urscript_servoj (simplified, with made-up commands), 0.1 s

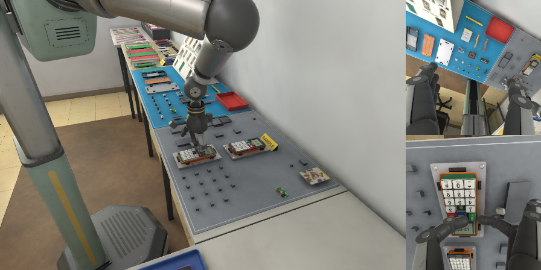R joints 73 66 -116 121 -58 -27 67, 326 -324 28, 0 -3 -100, 30 95 -3, 16, tips 0 -18 129, 23 99 133, 0 16 130, -23 102 129. L joints 130 4 -125 74 -72 46 -115, 595 52 429, 0 0 -100, 0 -100 0, 126, tips 0 76 145, 23 -74 147, 0 -74 147, -23 -74 147. Torso joints 883. Base. Camera -113 -866 557, 54 63 -56, 76 -65 0
right: servoj([1.2803, 1.1473, -2.0186, 2.1195, -1.0132, -0.4740, 1.1732])
right: rq_move(224)
right: set_thumb([0.000, -0.018, 0.129])
right: set_index([0.023, 0.099, 0.133])
right: set_middle([0.000, 0.016, 0.130])
right: set_ring([-0.023, 0.102, 0.129])
left: servoj([2.2660, 0.0706, -2.1852, 1.2930, -1.2523, 0.8101, -2.0070])
left: rq_move(0)
left: set_thumb([0.000, 0.076, 0.145])
left: set_index([0.023, -0.074, 0.147])
left: set_middle([0.000, -0.074, 0.147])
left: set_ring([-0.023, -0.074, 0.147])
set_torso([0.883])
set_base([0.000, 0.000, 0.0000])

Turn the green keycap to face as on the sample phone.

right: servoj([1.2726, 1.1436, -2.0195, 2.1110, -1.0035, -0.4769, 1.1671])
right: rq_move(223)
right: set_index([0.023, 0.102, 0.129])
right: set_middle([0.000, 0.015, 0.130])
right: set_ring([-0.023, 0.102, 0.130])
set_base([0.000, 0.000, 0.0004])
